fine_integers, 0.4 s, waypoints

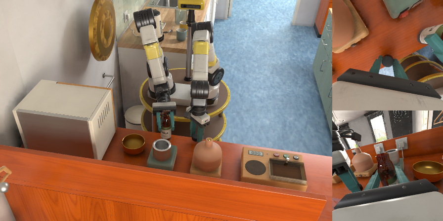R 643 8 84, 95 27 -14, 28 -96 0, 47. L 620 144 35, -1 0 -100, -68 -73 0, 37. Camera 1795 235 1070, -78 -16 -60, -20 98 1
64281,762,8438,-22245,-3132,-19226,4720,61964,14413,3484,-29231,11495,115,3678

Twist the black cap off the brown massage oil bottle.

64279,746,8462,-22240,-3127,-19234,3724,61987,14409,1401,-29212,11509,67,0
